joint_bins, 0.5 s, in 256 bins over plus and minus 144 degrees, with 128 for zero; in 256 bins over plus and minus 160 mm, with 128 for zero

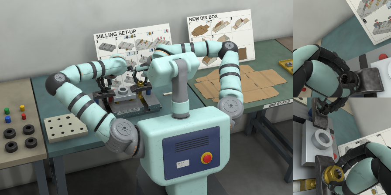R joints 127 57 -89 107 -104 59 -160, 543 -1 131, 1 0 -100, 68 74 1, 24, tips 12 21 104, 20 57 105, 5 57 105. L joints 127 70 -88 119 113 -111 139, 544 174 131, 0 0 -100, -89 -46 0, 23, tips 13 -20 104, 20 -54 104, 5 -58 105. Torso joints 112. Base. Camera -824 523 1135, 74 -30 -60, -35 -94 4

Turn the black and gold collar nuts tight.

138 118 120 128 112 152 171 25 129 129 128 128 126 128 128 126 128 113 138 143 128 122 157 66 23 127 126 128 128 129 128 128 130 128 128 128 128 128
